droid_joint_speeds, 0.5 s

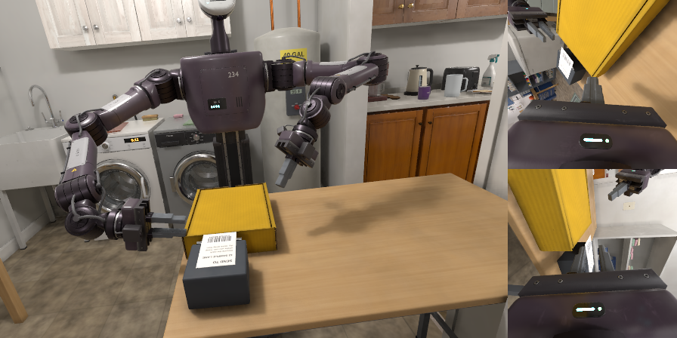R joints 63 47 -83 65 -26 63 -46, 590 -137 101, 6 99 -15, 2 15 99, 24. L joints 91 66 -98 120 -40 -2 -12, 511 115 145, 41 -56 -72, -28 67 -68, 0. Torso joints 684. Base. Camera 1169 -1 436, -93 7 -35, 10 99 -8

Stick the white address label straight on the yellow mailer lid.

[-0.17, -0.26, 0.08, -0.40, 0.16, 0.29, -0.02, 0.79, 0.00, 0.00, 0.00, 0.00, 0.00, 0.00, 0.00, 1.00, 0.000, 0.000, 0.000, 0.000]
